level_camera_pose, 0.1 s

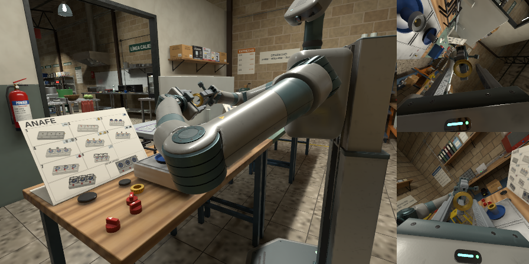R -6 78 945, -34 1 -94, -65 72 24, 59. L -13 76 924, 34 0 94, -67 -70 24, 80. Base. Camera 375, -1 23 97, 100 3 0
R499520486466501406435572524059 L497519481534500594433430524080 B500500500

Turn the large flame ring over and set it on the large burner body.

R500520489466500406434572524049 L492520470532505595433431527080
